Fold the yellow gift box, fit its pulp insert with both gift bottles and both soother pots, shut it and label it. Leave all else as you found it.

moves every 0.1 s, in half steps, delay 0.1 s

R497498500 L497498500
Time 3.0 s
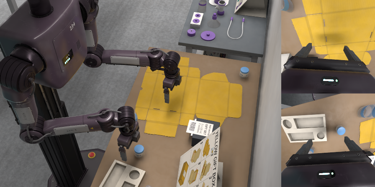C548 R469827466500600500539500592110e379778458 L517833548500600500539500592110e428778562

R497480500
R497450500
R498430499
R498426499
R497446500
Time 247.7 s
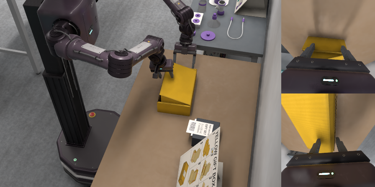C548 R512836580518596522403514520052e464740505 L537848608492593463598501479090e493747679

R490498502502500510500
hold
hold
hold
hold
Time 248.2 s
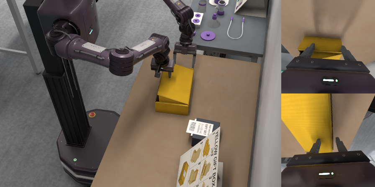C548 R509835580506597525402500521052e465739507 L537848608492593463598500479090e492747679

hold
L496498499
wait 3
R479484503
R461474505502500501500
R465486504
R472508502
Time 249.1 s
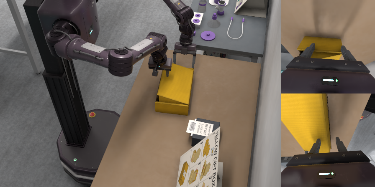C548 R505833581505597525402500521051e464738505 L537848608492593463598501479090e492747679

R483522501 L498498499
R492526501
R496526499
R498522499
R498528499
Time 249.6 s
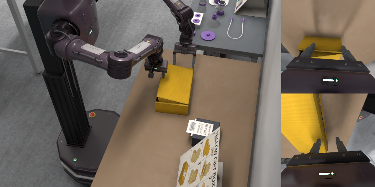C548 R501837582505597526402500520051e463741504 L537847608492593463598500479090e493747679

R498534499
R498534499
R498534499500498506500
hold
hold
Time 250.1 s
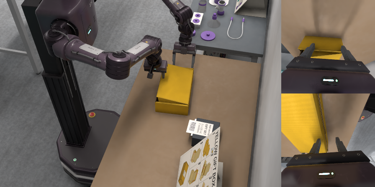C548 R501837582508596525402503520050e463741504 L536847608492593463598500479090e493747678

L494460500503500500480
L483424501503500500473
L454430495504498498500
L421458487508498499467e488470532
L410472482511500499500e491478519
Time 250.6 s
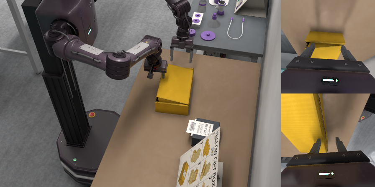C548 R501837582508596525402503520050e463741504 L531836607493594465598500480089e491742683

L411478480511500499478e495484509
L415484479510498498500e499486502
L425494479508498499500
L453518478506500500500
L484538478
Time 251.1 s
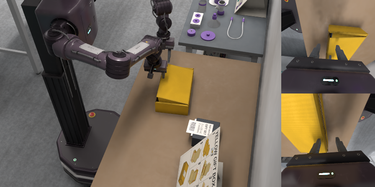C548 R501837581508596525402503520050e463741505 L507830602495597474598500481052e490737686

L499538486
L501530496
L502524501
R497532500 L502528504
L502530504
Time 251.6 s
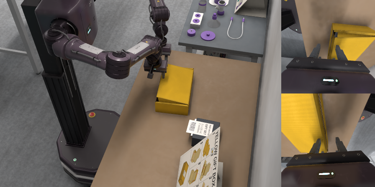C548 R501837582508596525402503520051e464741505 L505837599496597475598499481052e491741682

hold
hold
R498494499501500508500 L502492510
R499460492501506508488 L507462517502496507489
R500452460496532507500e481472470 L514454520502470504500
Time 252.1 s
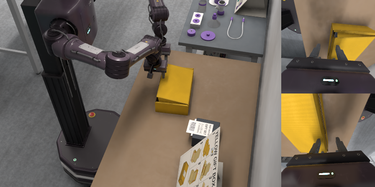C548 R501837581507597525402502520052e463741504 L505837599497597475598498481052e491741683

R494460425493558505473e470476458 L511462523506444500475e491484516
R491476404490572502500e464490453 L513480525507430498500e496488510
R496488398490578502463e467496458 L520492523507424498476e500496497
R501504408493578502500e471504467 L524502521507424498500
R506508423494578500483 L527504521505424497493
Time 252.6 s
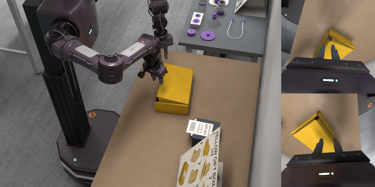C548 R501828562514598513426501567026e455736493 L510829606508598480595498531015e489738687

R505512440495578496500 L523508520503424497500
R504514453498580493493 L517512514501422496500
R502516462501580490500e497516497 L510518506498422493500e515512471
R502520467501574490500e506516502 L507524501497428492493
R503532479501554493500e509522508 L505532497498442493500
